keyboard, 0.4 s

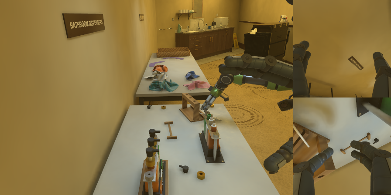R 314 535 1110, -57 81 -10, -31 -33 -89, 35, tips 0 -27 145, 12 25 147, -12 26 146. L 139 131 259, -98 8 -19, 19 73 -66, 126, tips 0 75 145, 12 -74 147, -12 -74 147. Base. Camera 653, -2 37 93, 100 7 0

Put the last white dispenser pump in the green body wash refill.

R> d60 f37 w37 i7 l14 x1
